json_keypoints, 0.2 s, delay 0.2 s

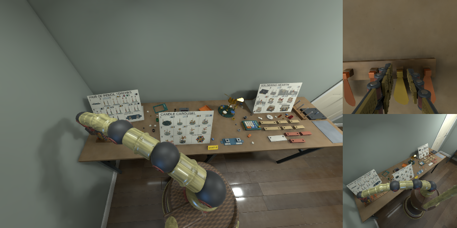R 657 539 54, -1 0 -100, 33 94 0, 28. Base. Camera 50 172 936, 57 -23 -79, -36 -93 1
{"arm": {"points": [657.6, 539.5, 173.5, 649.0, 516.6, 53.6, 664.9, 562.3, 53.5]}, "base": [0.0, 0.0, 0.000]}

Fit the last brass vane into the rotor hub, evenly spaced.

{"arm": {"points": [656.4, 539.1, 171.9, 652.0, 525.1, 52.0, 661.3, 552.0, 51.9]}}
